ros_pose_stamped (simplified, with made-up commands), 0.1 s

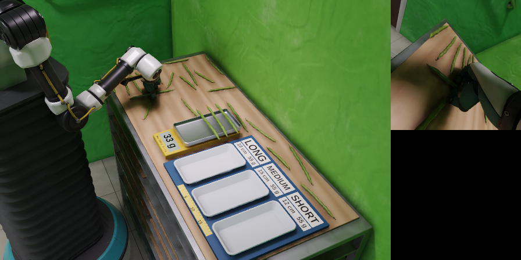R 447 -156 6, 19 -8 -98, 40 92 0, 8, tips 17 30 106, 18 63 108, 6 44 74, -10 40 66, -22 39 60. Base. Camera -376 -1231 966, 54 54 -65, 71 -70 0
pose: {position: {x: 0.4474, y: -0.1562, z: 0.0063}, orientation: {x: 0.203, y: 0.974, z: -0.019, w: 0.103}}
gripper: {position: 0.0082}
thumb: {thumb_x: 0.0171, thumb_y: 0.0302, thumb_z: 0.1060}
index: {index_x: 0.0177, index_y: 0.0632, index_z: 0.1077}
middle: {middle_x: 0.0061, middle_y: 0.0436, middle_z: 0.0740}
ring: {ring_x: -0.0102, ring_y: 0.0404, ring_z: 0.0658}
little: {little_x: -0.0215, little_y: 0.0391, little_z: 0.0596}
base: {forward: 0.0000, left: 0.0000, turn_left: 0.000}

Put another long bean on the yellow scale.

pose: {position: {x: 0.4476, y: -0.1563, z: 0.0058}, orientation: {x: 0.203, y: 0.974, z: -0.019, w: 0.103}}
gripper: {position: 0.0035}
thumb: {thumb_x: 0.0171, thumb_y: 0.0352, thumb_z: 0.1060}
index: {index_x: 0.0177, index_y: 0.0582, index_z: 0.1077}
middle: {middle_x: 0.0058, middle_y: 0.0438, middle_z: 0.0738}
ring: {ring_x: -0.0102, ring_y: 0.0404, ring_z: 0.0659}
little: {little_x: -0.0206, little_y: 0.0392, little_z: 0.0590}
base: {forward: 0.0001, left: 0.0000, turn_left: 0.000}
